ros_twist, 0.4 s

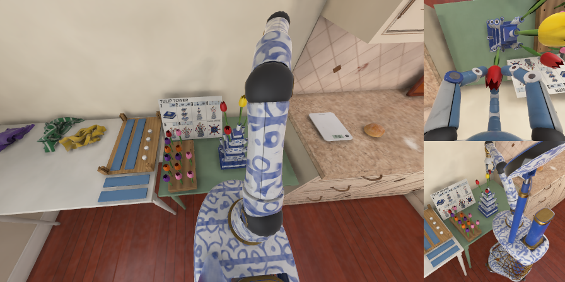R 534 -93 450, -12 6 -99, 57 82 -2, 28, tips 0 -23 146, 20 11 146, -18 11 146. Base. Camera 12 146 866, 57 -4 -82, -7 -100 0

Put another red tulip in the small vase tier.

twist: {linear: {x: 0.000, y: 0.002, z: -0.064}, angular: {x: 0.05, y: 0.05, z: 0.00}}
gripper: {position: 0.014}
thumb: {thumb_x: 0.000, thumb_y: 0.000, thumb_z: 0.000}
index: {index_x: 0.000, index_y: 0.000, index_z: 0.000}
middle: {middle_x: 0.000, middle_y: 0.000, middle_z: 0.000}
cmd_vel: {linear: {x: 0.000, y: 0.000}, angular: {z: 0.000}}
